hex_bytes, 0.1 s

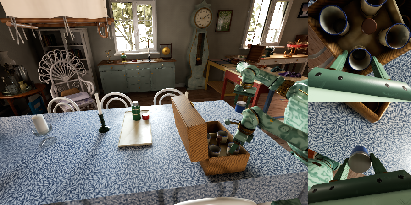R 554 447 845, 0 100 1, -77 -1 63, 56. L 398 559 581, -17 98 12, 62 1 78, 65. Base. Camera 683, -1 44 90, 100 3 0

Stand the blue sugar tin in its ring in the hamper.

8008008008008008008F28048017E5800800800690800800800
